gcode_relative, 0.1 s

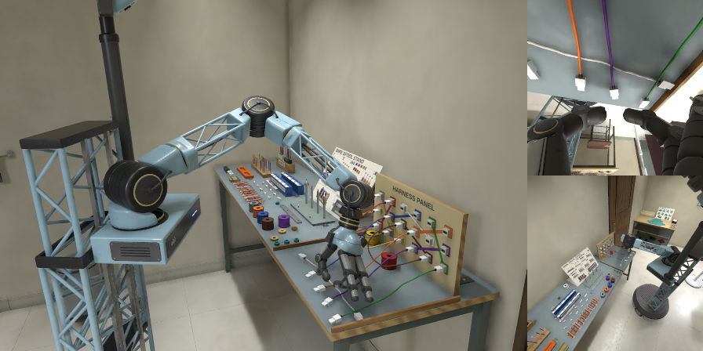R 616 33 66, -28 -28 -92, 61 -79 6, 24, tips 0 -25 157, 30 124 158, 0 23 160, -30 124 157. Base. Camera 555 -997 719, -12 95 -29, 99 11 -4

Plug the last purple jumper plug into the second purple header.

G91 G1 X0.8 Y-0.4 Z-7.5 A-0.1 B-0.1 C2.6 S24.3
M100 (index) 0.0 -1.1 1.1
